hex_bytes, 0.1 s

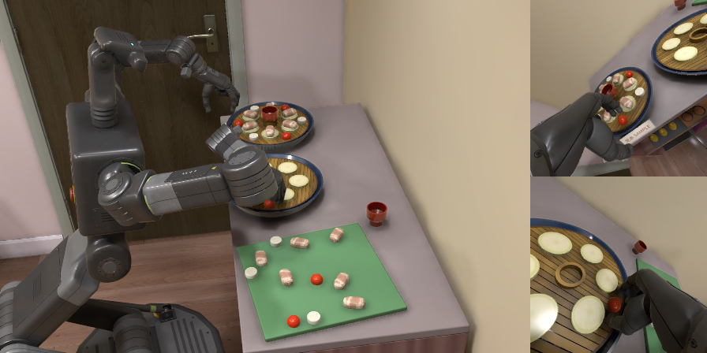R -40 1012 1310, 0 100 0, 100 0 -9, 23, tips 15 20 124, 15 74 125, 6 43 74, -10 41 65, -22 39 60. L -189 945 1715, 0 100 0, -100 0 -5, 62, tips 15 -8 124, 24 -85 126, 6 -86 126, -10 -40 66, -22 -39 60. Base. Camera 1063, -3 58 81, 100 5 0

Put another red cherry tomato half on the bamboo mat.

7B782D7A98027FD7F2C1E80080080080080080080080080080080080080080080080080080080080080059A800800800800800800800800800800800800800800800800800800
